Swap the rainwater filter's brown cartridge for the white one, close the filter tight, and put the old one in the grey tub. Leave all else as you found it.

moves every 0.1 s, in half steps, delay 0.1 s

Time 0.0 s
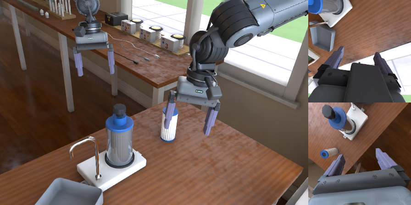C531 R457601456512596474401512497094e411524537 L525605390487598487599513497094e602517422

hold
R495500506499504502500 L491496511499508502500
R486500520498510504500 L478490529498518504500
R474498537499518506500 L462486551497532503500
R464498550499526508500 L447482568494544504500
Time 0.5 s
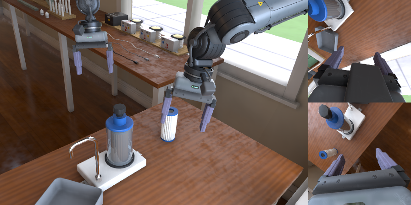C531 R454601460507596472400509504094e409525542 L520603397484598488598514483094e602518422

R456496557496528509500 L438478579492550507500
R453496564496530509500 L436480583491552509500
R453496564495530511500 L436482583491552509500
R453494564493528510500 L437480581490552508500e477534512
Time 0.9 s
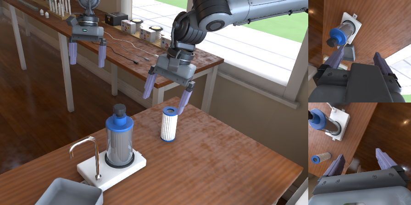C531 R444600473493595469404502527094e405525557 L506598415473596490582517446094e599522423

R453492564493528510500 L436482583487552509500
R454494567493528510500 L433484584487552509500
R456492563491526509500 L437486581485550509500
R455492565492524507500 L436486583484550510500
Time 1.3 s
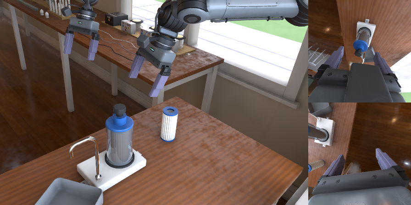C531 R433598488480592466412498547094e402522574 L491594433463593492553514416094e592530426

R457492566490524507500 L435488585482550511500
R457492566490524508500 L436488583479550512500
R458490569490524508500 L436490583479550512500
R459488565488524508500 L436492583479548512500
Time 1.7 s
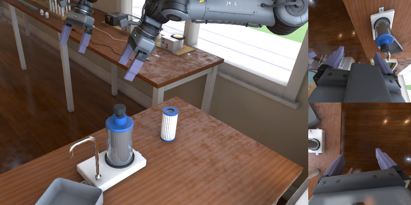C531 R424596503468588464422497563094e401513593 L477592452453588495516503401094e584538430

R460488563488522508500 L436494583477548512500
R462488560489520506500 L439494582475546511500
R467490549489518504500 L447496568478540510500
R478492534491512505500 L462498549483528508500e459504493
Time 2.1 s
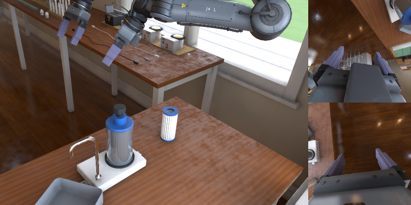C531 R416594517459583463433499574094e402503606 L463591470445583497483485403094e573542430

R488496517494506504500 L479498526490516507500
R495498506497504501500 L493498510497508503500
hold
hold
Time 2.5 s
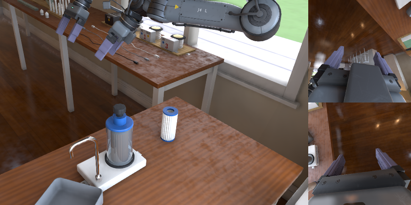C531 R414593519456582463435500576094e403502608 L461590473443582498475480405094e570542429

hold
B501499503
B503498512
B505497523
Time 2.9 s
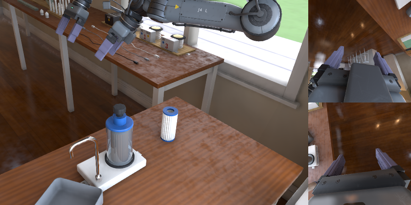C531 R414593517457582462434500575094e401502606 L461591472443582497477480405094e571542430

B508495534
B511493544
B514491553
L498500499 B515490561
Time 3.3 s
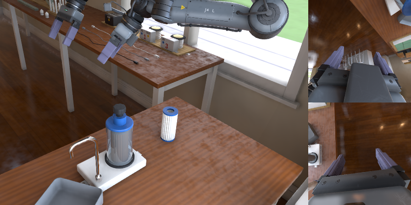C531 R411593502462582457425500566094e386502589 L463591464444582489490480403094e578542436

B517490567
B518489572
B519489575
R500500500 B519489575
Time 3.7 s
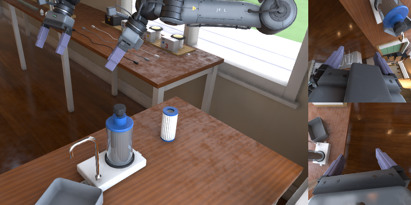C531 R410593476473582449412500548094e368502556 L470591450447582477511480403094e588542449

B518489575
B518489572
B517489568
B516490563
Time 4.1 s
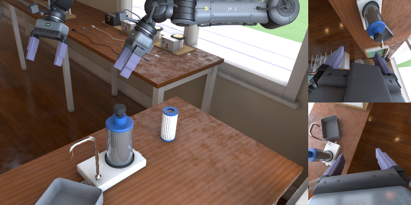C531 R416593451485582445404500527094e356502518 L480591439454582466533480408094e595542464

B514492556
B511493547
B509494537
B507496527
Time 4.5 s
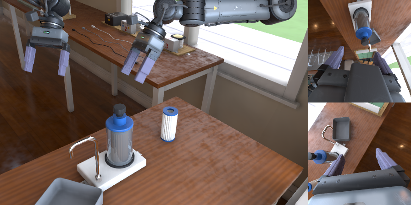C531 R423593435493582443401500512094e354502492 L488591432459582459546480414094e598542475

B504498516
hold
hold
hold
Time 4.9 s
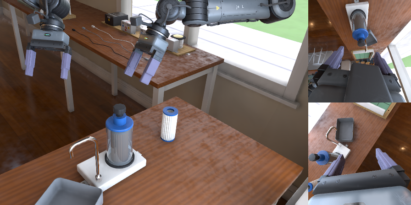C531 R424593432495582443400500509094e354502487 L489591431461582458549480415094e598542477

hold
L495502496501512494464
L490506493501526487500
L485508489501536483500
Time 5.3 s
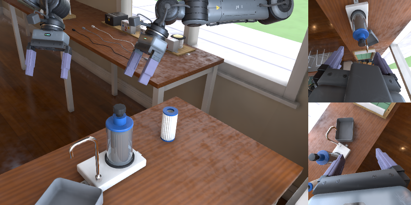C531 R424593432495582443400500509094e354502487 L488591431461584462539478411094e595544476

L486508487503542479500
L487510485504548476500
L485512484505552474500
L483512484504554471500e431472396
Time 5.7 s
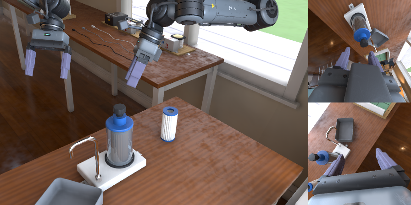C531 R424593432495582443400500509094e354502487 L485593427465591478501477403058e580547466

L484510482504556471500e443444373
L489510480504556471500e447430379
L489512482504556471500e442424397
L489510482504556471500e436420409
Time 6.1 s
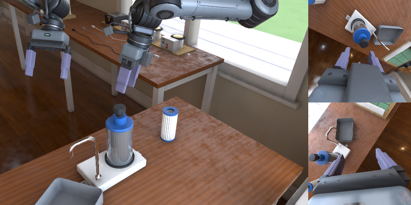C531 R424593432495582443400500509094e354502487 L482596423479598492456484412058e567533441

L490510482503554473500e429422424
L491514485504550476500e430430442
L492518488504544477500e433440459
L494530489502528486500e448456474
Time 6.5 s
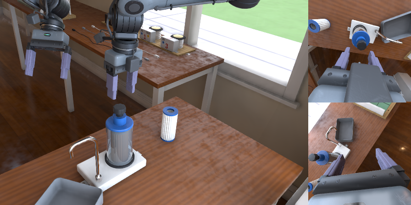C531 R424593432495582443400500509094e354502487 L480599420498600500424498435058e552517427

L495544491e469472486
L497548497500502500500e481486494
L498544499e486492496
L500536500e487496499
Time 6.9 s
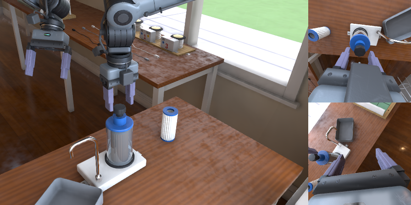C531 R424593432495582443400500509094e354502487 L479609418500600500421500439058e547513425

L500528500e491498500
L500518500e493502501
Le498500499
hold
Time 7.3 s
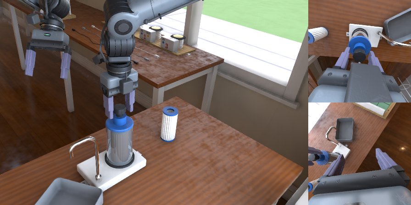C531 R424593432495582443400500509094e354502487 L479613418500600500421500439058e545512425

L500500500
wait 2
L500500500500500500460
L500500500500500500460
L501500498501500498460
hold
L498500499498492499460
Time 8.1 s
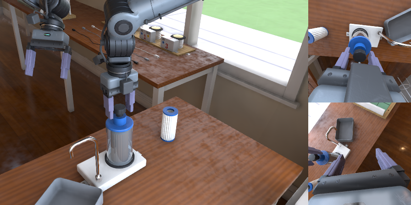C531 R424593432495582443400500509094e354502487 L479613418500600501421501439047e545512425

L500500500498456499460
L500500500500416500500
L500500500499400502500
L500500500499398502500
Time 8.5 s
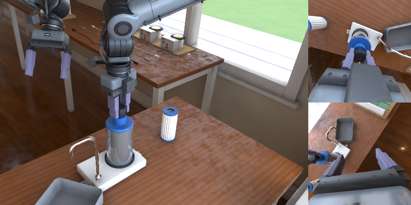C531 R424593432495582443400500509094e354502487 L479613418501600500454500411034e546517427

L500500500500398500500
L500500500498396499500
L500500500498396499500e503512508
L500500500498396499500e501498498
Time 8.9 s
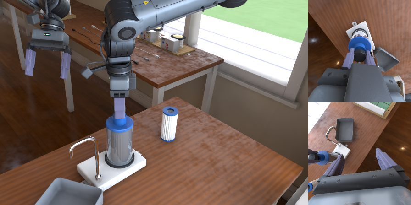C531 R424593432495582443400500509094e354502487 L479613418500600501531500405034e547521430

L500500500498398499500e500500500
L500500500498398499500e499500502
L500500500498396499500e498498499
L500500500498396499500e499502502
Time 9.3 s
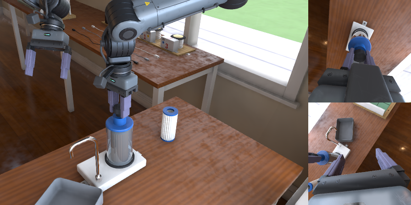C531 R424593432495582443400500509094e354502487 L479613418500600501590500456034e548521430

L500500500498396499500e498500499
L500500500499396497500e495496498
L500500500501398498500e496500500
L500500500501398498500e496498500
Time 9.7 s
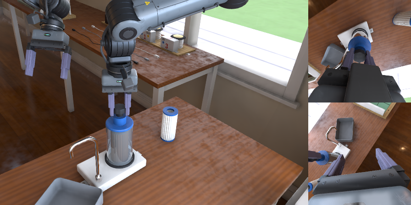C531 R424593432495582443400500509094e354502487 L479613418500600500594500533034e548521430

L500500500501396498500e496500500
L500500500501396498500e496502500
L500500500501396498500e496500500
L500500500500396500500e497502503
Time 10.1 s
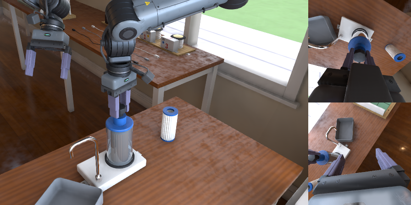C531 R424593432495582443400500509094e354502487 L479613418500600500542500591034e548521430

L500500500500396500500e498498499
L500500500500398500500e497494497
L500498500500398500500e498500499
L500498500500396500500e498500499
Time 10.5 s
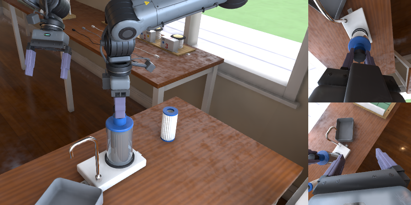C531 R424593432495582443400500509094e354502487 L479613418500600500465500594034e548521430

L500496500500396500500e497494497
L500496500500396500500e500498500
L500494500500396500500
L500494500500404500500
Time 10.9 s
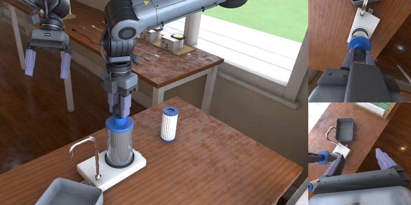C531 R424593432495582443400500509094e354502487 L479613418500600500408500539034e548522431

L500494500500442500500
L500494500500480500500
hold
hold
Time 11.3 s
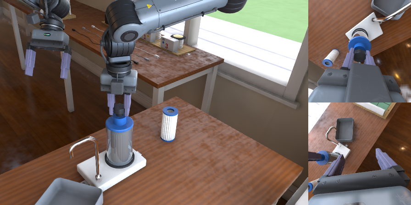C531 R424593432495582443400500509094e354502487 L479613418500600500400500504034e548524432

L500500500500500500500
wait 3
L500500500500500500511
hold
hold
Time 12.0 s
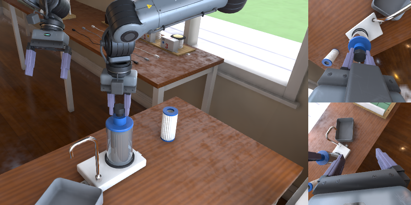C531 R424593432495582443400500509094e354502487 L479613418500600500400500503041e548524432

hold
L500500500500504500500
L500498500500538500500
L500494500500578500500
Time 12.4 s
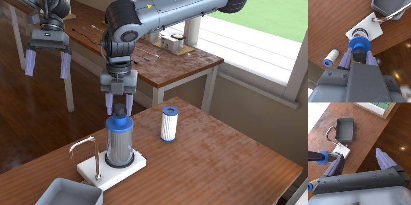C531 R424593432495582443400500509094e354502487 L479613418500600500401500516045e548524432

L500494500500596500500
L500498500500600500500
L500500500500600500500e491468481
L500500500500600500500
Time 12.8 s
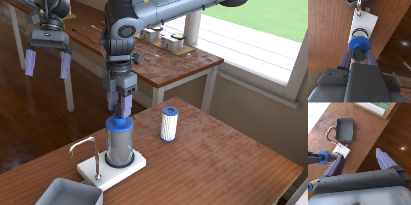C531 R424593432495582443400500509094e354502487 L479612418500600500439500579045e547518428

L500500500500600500500
L502502501501600498500
L500500500501600498500
L498500499500600500500e488466483
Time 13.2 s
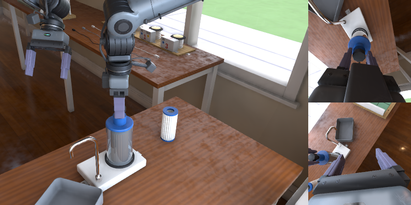C531 R424593432495582443400500509094e354502487 L479612418501600500512500599045e545512425

L500500500502600501500
L500500500502602501500
L500500500500600500500
L500500500500600500500
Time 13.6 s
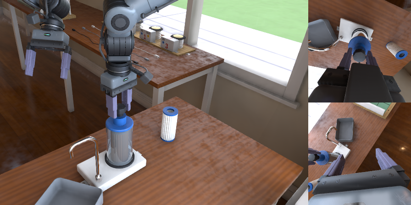C531 R424593432495582443400500509094e354502487 L479613418500600500578500562045e542505422

L500500500500602500500e478462490
L500500500500600500500
L500500500500600500500
L500500500500600500500e490484498
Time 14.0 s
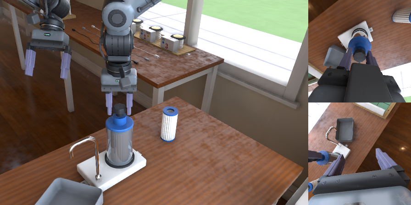C531 R424593432495582443400500509094e354502487 L479613418500600500599500489045e537497420

L500500500500600500500e500500500
L500500500500600500500e500504500
L500500500501600498500e502502501
L500500500501602498500e500498500
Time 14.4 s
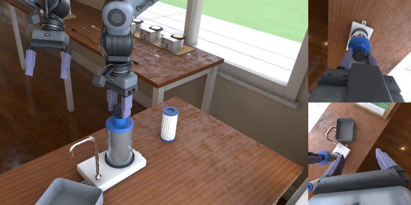C531 R424593432495582443400500509094e354502487 L479613418501600500563499423045e536497420

L500500500502602501500e498498499
L500500500502600501500e504500500
L501500498500600500500e502502501
L500502500500598500500e500498500
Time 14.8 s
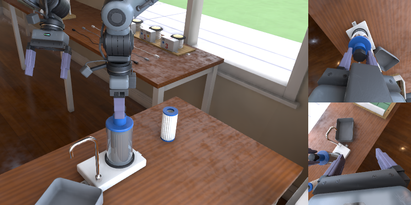C531 R424593432495582443400500509094e354502487 L479613418500600500490500400045e537497420

L500500500500566500500
L500500500500524500500
L500500500500504500500
hold
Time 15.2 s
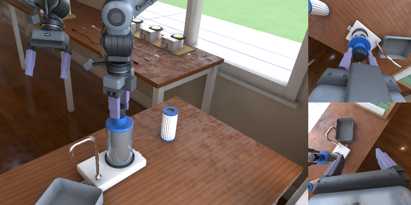C531 R424593432495582443400500509094e354502487 L479613418500600500461500408045e536496420

L500500500500500500460
L500500500500500500460
L500500500500500500460
hold
L500500500500500500490
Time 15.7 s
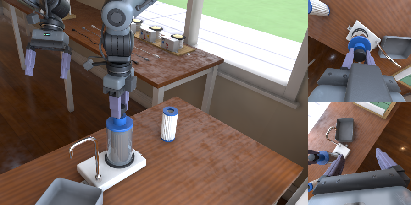C531 R424593432495582443400500509094e354502487 L479613418500600500461500408034e536496420

L500500500500500500490
L500500500500496500490
L500500500500464500500
L500500500500424500500
L500500500500404500500
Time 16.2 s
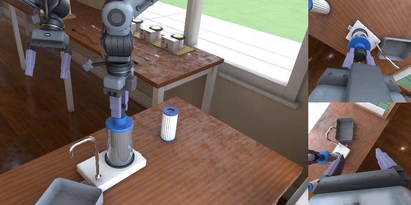C531 R424593432495582443400500509094e354502487 L479613418500600500480500402034e538499420

L500500500500400500500
L500500500500400500500
L500500500500400500500
L500500500498400499500
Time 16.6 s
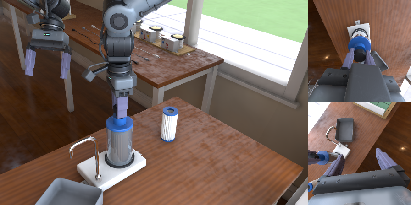C531 R424593432495582443400500509094e354502487 L479613418500600500554500416034e542506422

L500500500498400499500
L500500500498398499500
L500500500498398499500
L500500500498400499500
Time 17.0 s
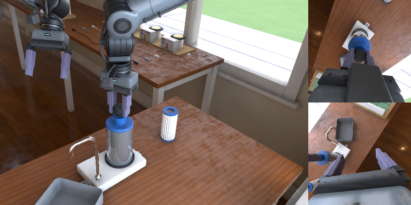C531 R424593432495582443400500509094e354502487 L479613418500600500598500479034e546514426

L500500500500400500500
L500500500500400500500
L500498500500400500500
L500498500500400500500e501510507
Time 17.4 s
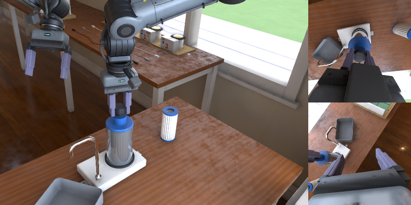C531 R424593432495582443400500509094e354502487 L479613418500600500585500553034e548520429

L500498500500398500500e499502502
L500498500500398500500e498498499
L500498500500400500500e498500499
L500498500500400500500e500500500
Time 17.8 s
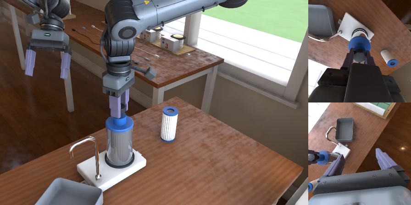C531 R424593432495582443400500509094e354502487 L479613418500600500523500597034e548520430

L500498500498398499500e499498497
L500498500498398499500e500500500
L500498500498400499500e500498500
L500496500498400499500e498492495
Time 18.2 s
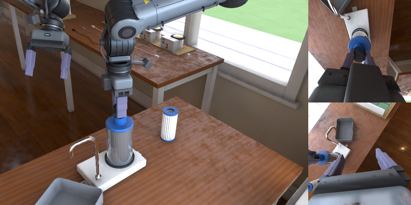C531 R424593432495582443400500509094e354502487 L479613418500600500448500585034e548520430

L500496500498398499500e500500500
L500494500498400499500
L500494500498402499500
L500492500500434500500
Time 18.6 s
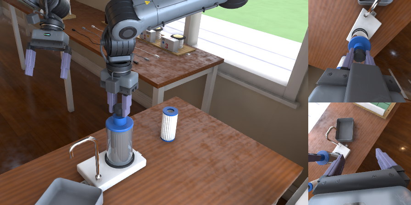C531 R424593432495582443400500509094e354502487 L479613418500600500403500525034e548523431

L500492500501476498500
L500494500501496498500
hold
L500500500500500500500
